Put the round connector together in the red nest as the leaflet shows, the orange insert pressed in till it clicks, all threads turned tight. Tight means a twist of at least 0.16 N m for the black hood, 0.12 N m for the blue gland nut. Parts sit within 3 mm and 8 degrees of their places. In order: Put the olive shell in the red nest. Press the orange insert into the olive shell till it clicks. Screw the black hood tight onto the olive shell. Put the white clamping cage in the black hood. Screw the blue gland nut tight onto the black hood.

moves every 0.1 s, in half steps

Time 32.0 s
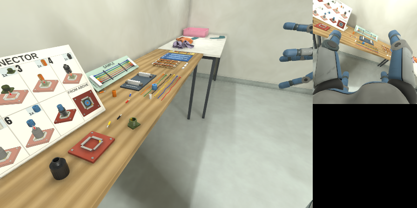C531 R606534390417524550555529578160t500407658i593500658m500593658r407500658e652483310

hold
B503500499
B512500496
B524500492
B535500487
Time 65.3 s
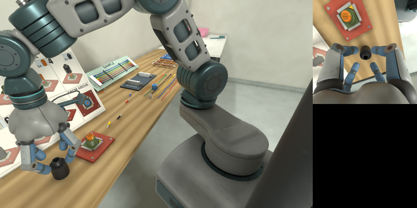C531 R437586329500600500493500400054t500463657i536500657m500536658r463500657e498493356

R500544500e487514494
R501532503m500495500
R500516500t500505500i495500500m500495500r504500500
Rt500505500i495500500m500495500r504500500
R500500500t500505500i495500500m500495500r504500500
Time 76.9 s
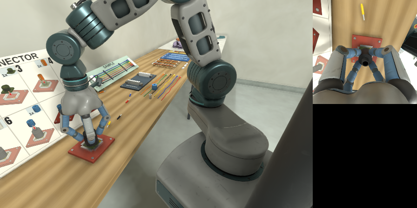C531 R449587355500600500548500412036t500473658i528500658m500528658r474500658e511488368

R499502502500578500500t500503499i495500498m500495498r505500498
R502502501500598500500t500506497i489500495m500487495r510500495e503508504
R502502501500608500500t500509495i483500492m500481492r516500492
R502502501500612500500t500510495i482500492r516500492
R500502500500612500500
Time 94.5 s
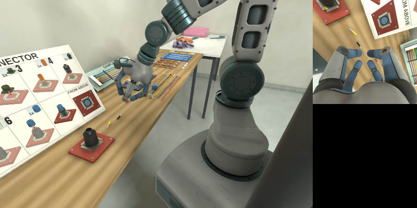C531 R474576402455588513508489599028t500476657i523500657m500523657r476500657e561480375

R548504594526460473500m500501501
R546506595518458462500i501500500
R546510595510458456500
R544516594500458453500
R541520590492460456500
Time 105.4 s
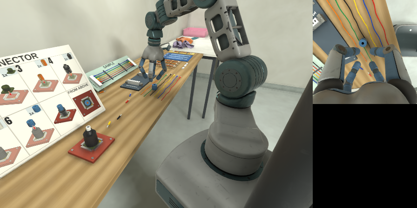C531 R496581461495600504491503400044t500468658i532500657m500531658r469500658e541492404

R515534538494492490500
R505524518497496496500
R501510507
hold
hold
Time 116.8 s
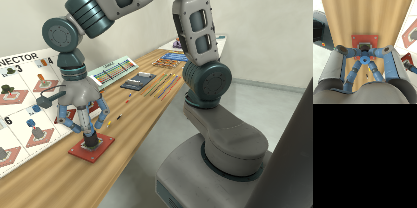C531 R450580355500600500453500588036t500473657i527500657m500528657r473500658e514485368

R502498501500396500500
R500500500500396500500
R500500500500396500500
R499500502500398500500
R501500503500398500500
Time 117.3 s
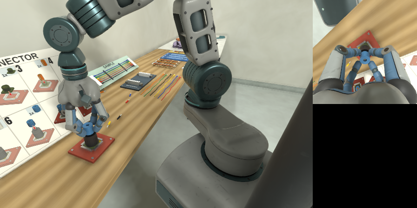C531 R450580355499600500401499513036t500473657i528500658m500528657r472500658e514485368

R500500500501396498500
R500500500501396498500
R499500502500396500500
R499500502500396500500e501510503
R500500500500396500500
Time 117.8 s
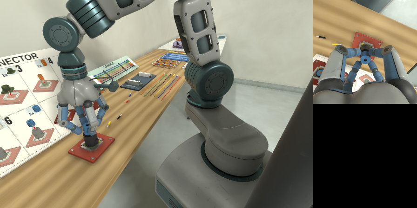C531 R450580355500600500432500426036t500472657i528500658m500528657r472500658e514486369

R500500500500398500500
R498500499500398500500
R500500500500396500500
R500500500500396500500
R500500500500400500500t500504501i494500500m500496501r506500500
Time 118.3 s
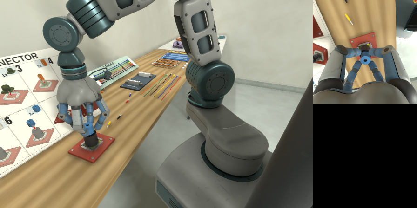C531 R449580355500600500520500402036t500473657i528500658m500528657r472500658e514486369

R498500499502410501500
R501500498502434501500t500504500m500495500
R501500498500468500500t500506500i494500500m500494500r506500500
R500500500500508500500t500506500i497500500m500494500r506500500
R499502502500544500500i499500500m500499500r501500500
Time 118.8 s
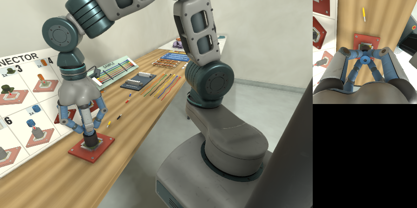C531 R449580355500600500549500413025t500479658i523500659m500523659r479500659e514486369

R500502500500572500500t500502498i494500497m500495497r505500497
R502502501500592500500t500505496i487500494m500488494r511500494
R502502501500602500500t500509494i482500491m500482491r517500491
R499502502500604500500
R500502500500604500500t500509496
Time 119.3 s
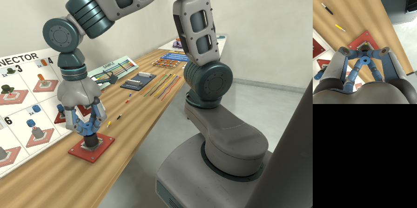C531 R450581355500600500466500406023t500480656i521500658m500522657r479500657e514485368

R500502500500604500500
R500502500500604500500
R500502500500604500500e505504503
R500502500500604500500
R500502500500604500500
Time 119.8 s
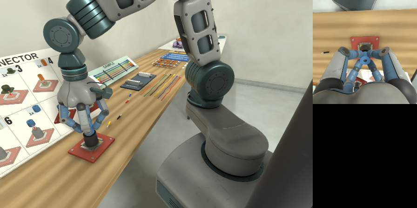C531 R450581355500600500403500474023t500480657i521500658m500522657r480500657e514486368

R500502500500604500500
R500502500500604500500
R500502500500604500500
R500502500500602500500
R500502500500602500500
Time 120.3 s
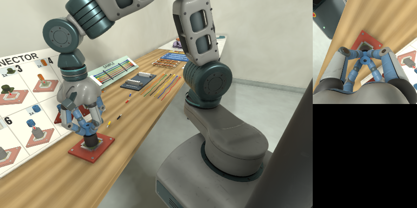C531 R450581355500600500422500563023t500480657i521500658m500522657r480500657e514485368

R498502499500604500500
R498502499500604500500
R498502499500604500500
R498502499500604500500
R497502501502604501500e502506501
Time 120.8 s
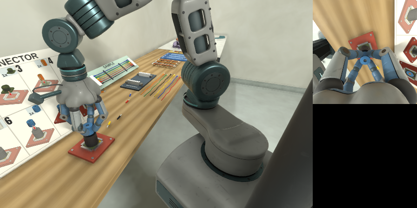C531 R450581355500600500506500600023t500480657i521500658m500522657r479500657e513485368

R497502501502604501500
R500502500499604502500
R500502500499600502500
R499502502500590500500
R497502501500566500500
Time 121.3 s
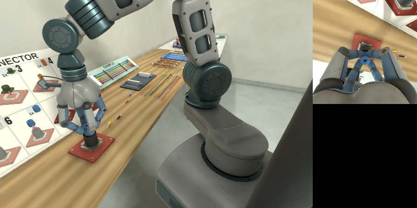C531 R450581355500600500581500559023t500480657i521500658m500522657r479500657e514485368

R499502502500534500500
hold
hold
R500500500500498500500t500506498i487501495m500488495r512501495
R500500500500492500500t500502499i496500498m500496498r504500498
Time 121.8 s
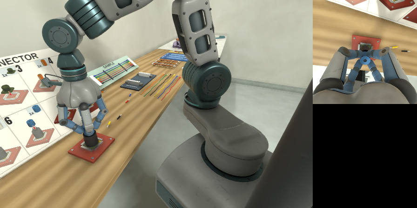C531 R450581355500600500586500552023t500480657i521500658m500522657r479500657e514485368

R500500500500468500500t500499500i501500500m500501500r499500500
R500500500500442500500t500497500i503500500m500503500r497500500
R500498500500418500500t500495500i505500500m500505500r495500500
R500498500500404500500t500493500i506500499m500505499r494500499
R500498500500398500500t500495501m500504500r495500500
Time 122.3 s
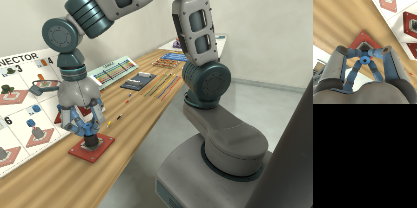C531 R450581355500600500536500593035t500473657i527500658m500527657r474500657e514485368

R500500500500396500500i502500500m500502500r497500500
R500500500500396500500
R502500501500396500500
R502500501500396500500
R502500501500396500500
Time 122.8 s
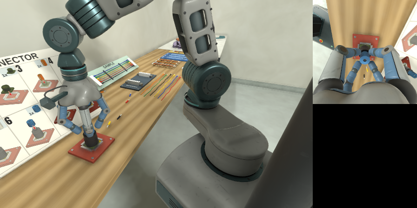C531 R450581355500600500445500583038t500472658i528500658m500528657r472500657e514485368

R500500500500396500500
R499500502500396500500
R499500502501396498500
R499500502501398498500
R500500500500398500500
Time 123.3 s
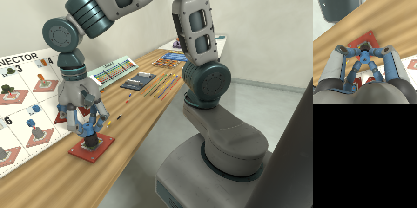C531 R450581355500600500400500504038t500472658i528500658m500528657r472500657e514485368

R500500500500396500500
R500500500500396500500e503510504
R500500500500396500500
R502500501500396500500
R498500499500396500500
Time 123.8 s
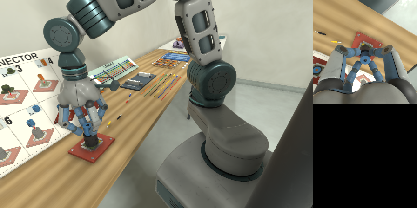C531 R450581355500600500439500420038t500472658i528500658m500528657r472500657e514486369

R498500499500396500500
R500498500500396500500
R500500500500398500500
R500500500502398501500t500506500i494500500m500495500r505500500
R500500500502404501500
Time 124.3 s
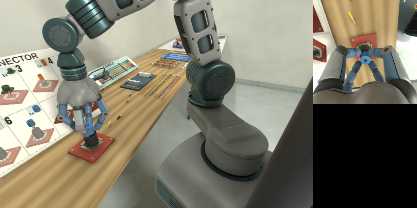C531 R449581355500600500520500402036t500473658i527500658m500528657r472500657e514486369

R500500500500418500500t500506500m500495500r505500500
R500502500500452500500t500506500i494500500m500495500r505500500
R500502500500488500500t500506500i494500500m500495500r505500500
R500500500500526500500t500502499i498500499m500499499r501500499
R499502502500558500500t500504497i493500496m500493496r506500497
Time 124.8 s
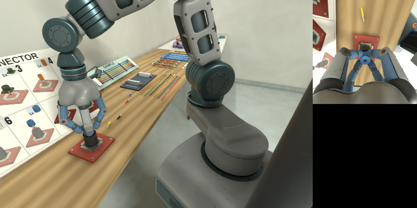C531 R449581355500600500544500410026t500479658i522500659m500524658r477500658e514486369

R500502500500584500500t500508495i487500493m500487493r512500494
R500502500500598500500t500510495i483500492m500483492r516500493
R500500500500602500500r515500493
R500500500500604500500
R500502500500604500500
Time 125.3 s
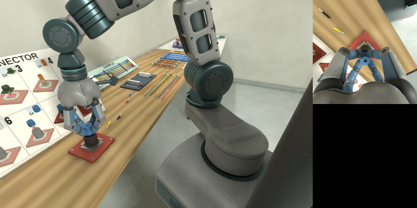C531 R450581355500600500466500406023t500480657i521500657m500523657r479500657e514485368

R500502500500604500500e504504502
R500502500500604500500
R500502500500604500500
R498502499500604500500
R500502500500604500500
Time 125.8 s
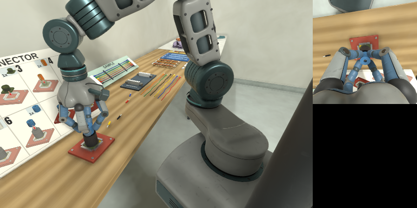C531 R450581355500600500401500483023t500480657i521500657m500523657r479500657e514486368

R500502500500604500500
R498502499500604500500
R498502499500604500500
R500502500499604502500
R500502500501604503500
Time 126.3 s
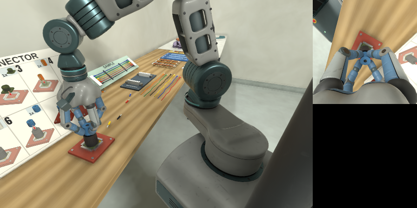C531 R450581355500600500429500570023t500480657i521500657m500523657r479500657e514485368

R498502499500604500500
R497502501500604500500e497508501
R499502502500602500500
R500502500500604500500
R498502499500604500500
